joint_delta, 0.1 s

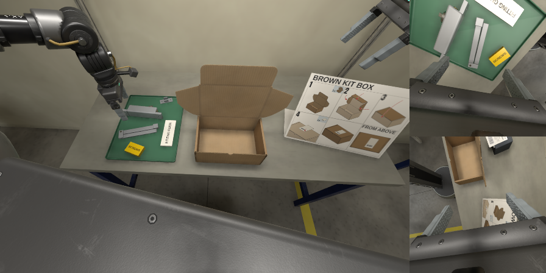R joints 125 23 -134 58 -71 65 25, 621 -274 445, -8 42 -91, 98 19 0, 110. L joints 108 57 -122 105 -72 5 73, 476 435 196, 0 0 -100, -90 -44 0, 110. Torso joints 874. Base. Head 14 59. Camera 116 16 694, 51 12 -85, 24 -97 0

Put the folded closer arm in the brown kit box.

R501500501501499497501500 E499500
